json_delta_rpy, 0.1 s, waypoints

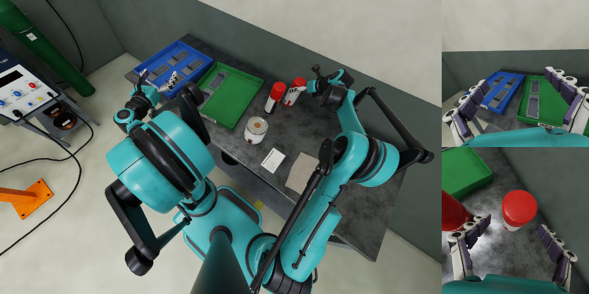R 789 117 145, 39 48 -78, 77 -64 0, 102. L 286 567 339, 90 43 -7, 44 -89 11, 116. Camera 21 40 786, 33 27 -91, 63 -77 0

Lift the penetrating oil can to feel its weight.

{"right": {"position": {"x": 23.6, "y": 27.8, "z": -47.3}, "rotation": {"roll": 0.4, "pitch": -0.8, "yaw": -0.2}}, "left": {"position": {"x": 0.4, "y": 0.3, "z": -0.5}}}
